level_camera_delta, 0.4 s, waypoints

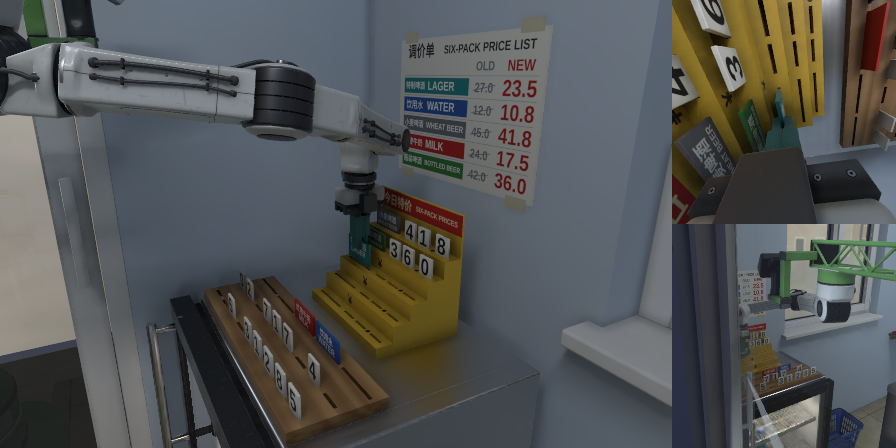R 47 352 981, 0 100 0, -89 0 -45, 4. Base. Camera 492, 0 30 95, 100 1 0

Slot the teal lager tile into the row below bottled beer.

R500505499500500500496 B500500500
